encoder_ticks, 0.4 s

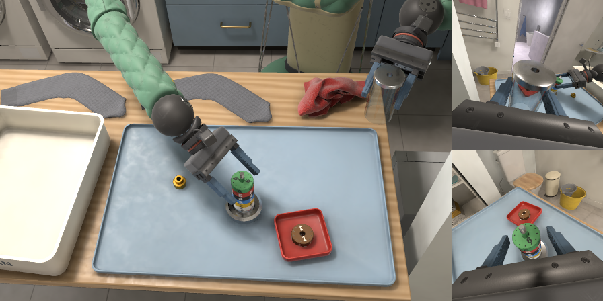R joints 89 24 -88 79 -62 42 -37, 934 133 114, 15 81 -57, 98 -18 0, 77. L joints 127 77 -119 136 29 -53 -101, 715 349 259, 96 -9 -26, -9 -100 0, 57. Torso joints 508. Camera 1428 386 1023, -50 -29 -82, -42 90 -6
3062,2319,1045,2950,1346,2530,1627,77,3497,2925,694,3599,2374,1441,903,57,508

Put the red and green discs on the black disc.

3061,2353,1052,2977,1349,2539,1622,77,3480,2884,702,3581,2361,1431,933,47,508
